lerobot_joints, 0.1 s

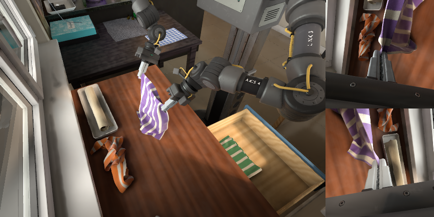R joints 86 19 -124 116 -33 -56 72, 522 -69 1038, 62 28 -74, 77 -3 63, 2. L joints 54 44 -79 118 -43 -53 33, 529 178 1037, 61 -25 -75, -77 3 -63, 3. Torso joints 940. Camera 783 602 1606, -32 -57 -76, -86 51 -1
{"right_j1.pos": 85.6, "right_j2.pos": 19.1, "right_j3.pos": -123.6, "right_j4.pos": 115.5, "right_j5.pos": -33.1, "right_j6.pos": -55.7, "right_j7.pos": 71.6, "right_grip.pos": 2, "left_j1.pos": 54.2, "left_j2.pos": 44.4, "left_j3.pos": -78.7, "left_j4.pos": 118.4, "left_j5.pos": -43.1, "left_j6.pos": -52.7, "left_j7.pos": 32.6, "left_grip.pos": 2, "t1.pos": 939.8}

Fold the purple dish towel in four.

{"right_j1.pos": 82.1, "right_j2.pos": 18.0, "right_j3.pos": -125.2, "right_j4.pos": 116.3, "right_j5.pos": -30.9, "right_j6.pos": -61.4, "right_j7.pos": 70.3, "right_grip.pos": 0, "left_j1.pos": 48.9, "left_j2.pos": 45.8, "left_j3.pos": -80.1, "left_j4.pos": 119.6, "left_j5.pos": -32.1, "left_j6.pos": -56.0, "left_j7.pos": 22.8, "left_grip.pos": 5, "t1.pos": 939.8}
